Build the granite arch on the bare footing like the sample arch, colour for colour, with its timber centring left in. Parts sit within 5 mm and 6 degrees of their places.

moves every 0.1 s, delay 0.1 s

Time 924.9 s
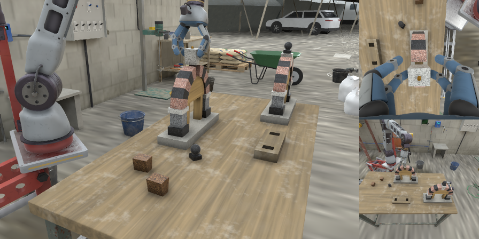C520 R511531498491598481410500544065t518459646i518541646m482528646r482472646e425461490

hold
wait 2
R500505500
R500512500501501500500
R500516499
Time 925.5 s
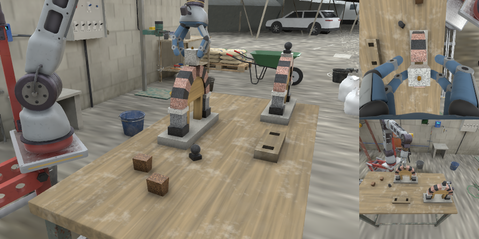C520 R511532498491598481410500544065t518459646i518541646m482528646r482472646e425461490

R501515499
R500514500
R500512500
R500509500
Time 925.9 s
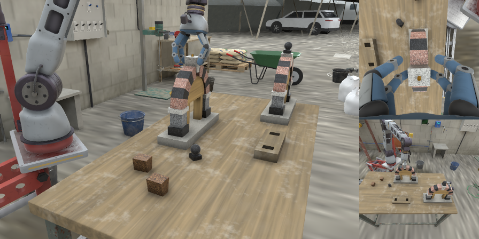C520 R511539498490598482411500545065t518459646i518541646m482528646r482472646e426462490

R500508500
R500506500
R500503500
hold
